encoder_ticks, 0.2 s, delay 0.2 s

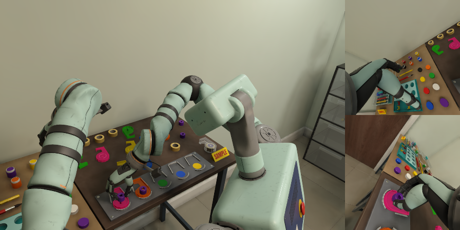R joints 132 41 -91 114 90 -63 85, 487 90 46, 0 0 -100, 71 71 0, 17, tips 13 23 104, 17 52 105, 4 52 105. L joints 123 75 -56 102 126 -121 96, 576 204 254, 0 0 -100, -100 0 0, 81, tips 13 10 103, 18 -89 104, 3 -90 105. Torso joints 76. Base. Camera 88 579 689, 38 -78 -49, -88 -47 6
3545,2517,1014,3341,3069,1330,3010,17,13,23,104,17,52,105,4,52,105,3445,2905,1416,3214,3484,675,3140,81,13,10,103,18,-89,104,3,-90,105,76,0,0,2048

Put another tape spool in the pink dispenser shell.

3532,2512,1008,3345,3046,1333,3022,2,15,35,101,17,44,103,4,49,104,3445,2905,1416,3214,3484,675,3141,81,13,10,103,18,-89,104,3,-90,105,76,0,0,2048
